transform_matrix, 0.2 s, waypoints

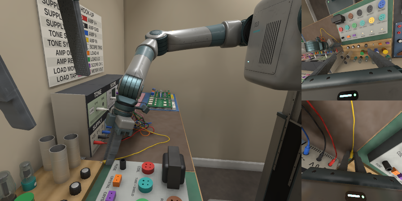R 633 142 15, 27 16 -95, -51 86 0, 20. L 616 385 314, 3 -33 -94, 9 94 -33, 128. Base. Camera 463 610 367, 6 -96 -28, -100 -8 3
right matrix: -0.818 -0.509 0.268 0.633 -0.484 0.861 0.157 0.142 -0.311 -0.001 -0.951 0.015; gripper: 0.020
left matrix: -0.996 0.086 0.026 0.616 0.073 0.941 -0.330 0.385 -0.053 -0.327 -0.944 0.314; gripper: 0.128
base: 0.000 0.000 0.000

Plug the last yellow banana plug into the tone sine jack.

right matrix: -0.814 -0.516 0.265 0.633 -0.492 0.856 0.158 0.143 -0.309 -0.002 -0.951 0.015; gripper: 0.000
left matrix: -0.996 0.086 0.026 0.616 0.073 0.941 -0.330 0.385 -0.053 -0.326 -0.944 0.314
